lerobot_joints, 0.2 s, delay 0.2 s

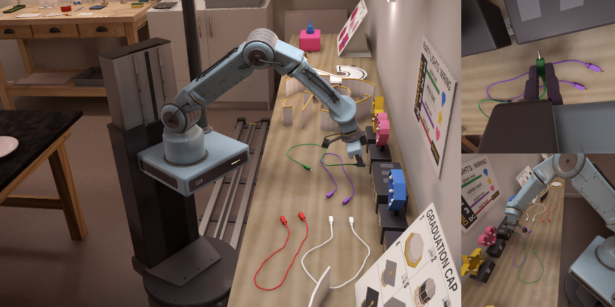R joints -17 46 19 93 -34 29 8, 599 313 90, 27 20 -94, 59 -81 0, 11. Torso joints 494. Base. Camera 1307 -903 888, -65 59 -48, 70 72 -7
{"j1.pos": -17.4, "j2.pos": 46.2, "j3.pos": 18.8, "j4.pos": 93.2, "j5.pos": -34.1, "j6.pos": 28.5, "j7.pos": 7.8, "grip.pos": 15, "t1.pos": 493.7, "forward.pos": 0.0, "left.pos": 0.0, "turn_left.pos": 0.0}

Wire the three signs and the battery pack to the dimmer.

{"j1.pos": -19.0, "j2.pos": 50.0, "j3.pos": 16.5, "j4.pos": 92.7, "j5.pos": -34.3, "j6.pos": 24.3, "j7.pos": 10.2, "grip.pos": 0, "t1.pos": 493.7, "forward.pos": 0.0, "left.pos": 0.1, "turn_left.pos": 0.0}
